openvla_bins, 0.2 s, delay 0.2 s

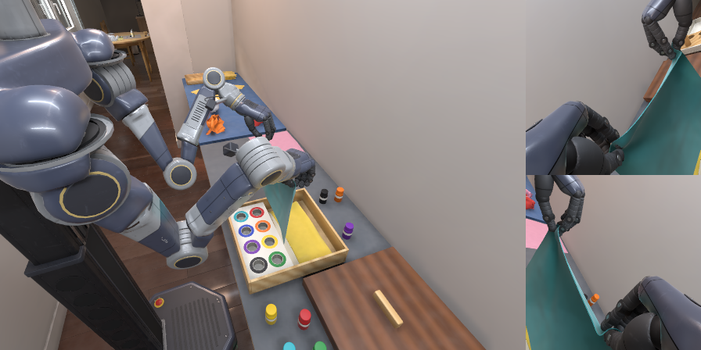R 76 16 639, 16 60 78, 52 -72 45, 0, tips 12 40 123, 21 48 125, 3 47 126, -13 47 122, -27 49 109. L 4 -115 801, 27 80 53, -91 3 42, 0, tips 16 -44 123, 22 -58 126, 4 -53 125, -13 -50 122, -27 -52 109. Base. Camera 750, -1 -78 -63

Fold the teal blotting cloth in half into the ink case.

128 128 128 128 128 128 0 128 128 128 128 128 128 128 128 128 128 128 128 128 128 128 128 128 128 128 128 128 0 128 128 128 128 128 128 128 128 128 128 128 128 128 128 128 128 116 128
